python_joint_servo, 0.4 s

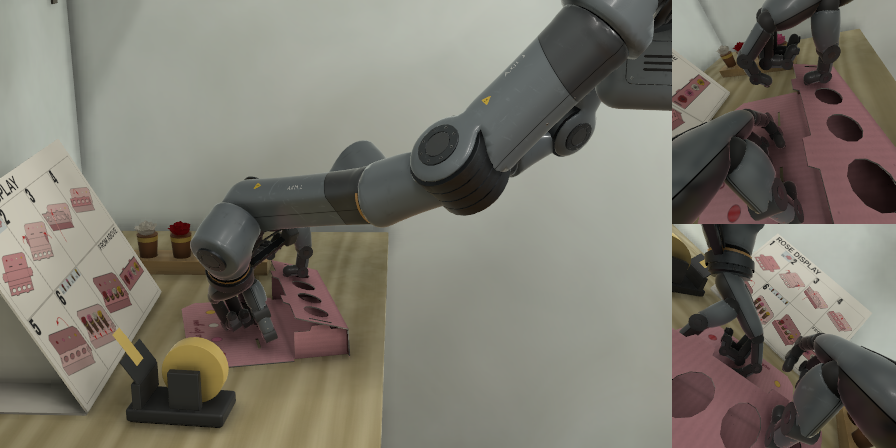R joints 19 12 -46 77 -8 -32 37, 608 24 71, 27 13 -95, 85 43 31, 28, tips 17 16 107, 27 77 109, 6 44 75, -13 41 66. L joints 35 25 -39 58 76 -56 -30, 586 122 11, -32 -17 -93, -67 73 9, 27, tips 18 -16 108, 27 -76 109, 6 -44 74, -13 -40 66. Torso joints 792. Base. Camera 96 1430 618, 26 -92 -30, -96 -27 -1
right.servo_j([0.335, 0.217, -0.803, 1.347, -0.135, -0.557, 0.651])
right.gripper.move(0.028)
right.move_thumb(0.017, 0.016, 0.107)
right.move_index(0.027, 0.077, 0.109)
right.move_middle(0.006, 0.044, 0.075)
right.move_ring(-0.013, 0.041, 0.066)
left.servo_j([0.616, 0.436, -0.672, 1.008, 1.330, -0.983, -0.519])
left.gripper.move(0.027)
left.move_thumb(0.018, -0.016, 0.108)
left.move_index(0.027, -0.076, 0.109)
left.move_middle(0.006, -0.044, 0.074)
left.move_ring(-0.013, -0.040, 0.066)
torso.move(0.792)
base.move(0.000, 0.000, 0.000)

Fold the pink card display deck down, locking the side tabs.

right.servo_j([0.363, 0.200, -0.812, 1.295, -0.109, -0.570, 0.643])
right.gripper.move(0.029)
right.move_thumb(0.017, 0.014, 0.108)
right.move_ring(-0.013, 0.041, 0.067)
left.servo_j([0.612, 0.433, -0.727, 1.047, 1.021, -0.818, -0.120])
left.gripper.move(0.028)
left.move_middle(0.006, -0.044, 0.075)
left.move_ring(-0.013, -0.040, 0.067)
